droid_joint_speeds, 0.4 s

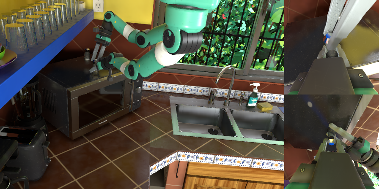R joints 14 53 61 -152 108 -73, 513 -220 390, 16 42 -90, -93 36 1, 30. L joints -42 43 45 -13 -33 16, 518 -222 329, 70 -46 -54, -55 -84 0, 34. Torso joints 623. Base. Camera -118 1022 908, 24 -86 -46, -95 -31 9

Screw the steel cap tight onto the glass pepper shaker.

[0.00, -0.01, 0.02, -0.01, 0.00, -0.02, 0.45, 0.00, 0.00, 0.00, 0.00, 0.00, 0.00, 1.00, 0.000, 0.000, 0.000, 0.000]
